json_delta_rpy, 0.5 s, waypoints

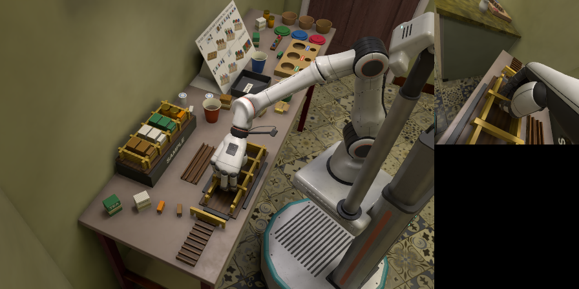R 276 430 64, -2 3 -100, -40 91 3, 4, tips 22 53 176, 34 78 178, 9 79 177, -14 61 79, -31 59 72. Base. Camera -296 1007 1188, 50 -44 -75, -64 -77 1

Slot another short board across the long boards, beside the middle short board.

{"arm": {"position": {"x": 0.5, "y": -1.9, "z": -4.1}, "rotation": {"roll": -0.1, "pitch": 0.1, "yaw": -0.4}, "grip": 0.00, "thumb": {"thumb_x": 2.8, "thumb_y": 29.2, "thumb_z": -11.3}, "index": {"index_x": -3.1, "index_y": -14.8, "index_z": -6.0}, "middle": {"middle_x": -0.7, "middle_y": -11.6, "middle_z": -5.9}, "ring": {"ring_x": -0.3, "ring_y": 0.0, "ring_z": -0.2}, "little": {"little_x": 0.6, "little_y": 0.0, "little_z": 0.1}}, "base": {"forward": 0.1, "left": -0.2, "turn_left": 0.0}}
